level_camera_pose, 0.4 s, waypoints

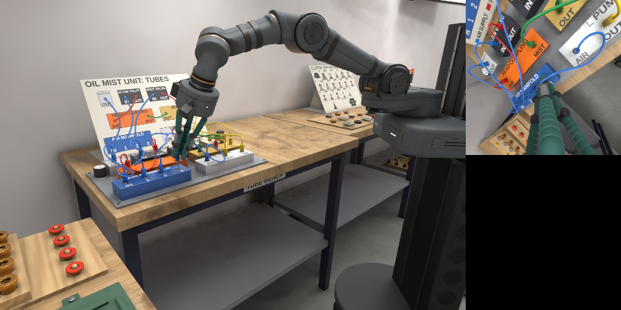R -147 273 803, -34 93 16, 79 19 58, 15. Base. Camera 1184, 0 33 94, 100 0 0
R463568451466593516579519558015 B500500500

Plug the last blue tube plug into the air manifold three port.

R463572451466593516579520558000
